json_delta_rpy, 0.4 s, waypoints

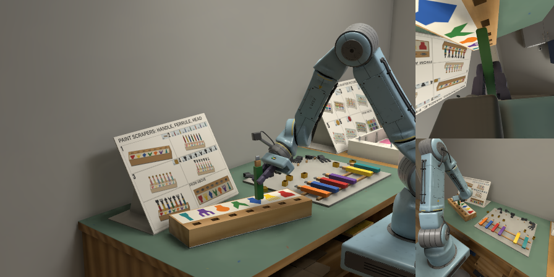R 439 261 993, 19 77 -61, -96 28 6, 14. Base. Camera -519 1486 1526, 66 -70 -26, -73 -69 0

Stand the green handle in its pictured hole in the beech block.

{"arm": {"position": {"x": -0.3, "y": 41.2, "z": -16.9}, "rotation": {"roll": 1.0, "pitch": -3.5, "yaw": 0.6}, "grip": 0.00}}
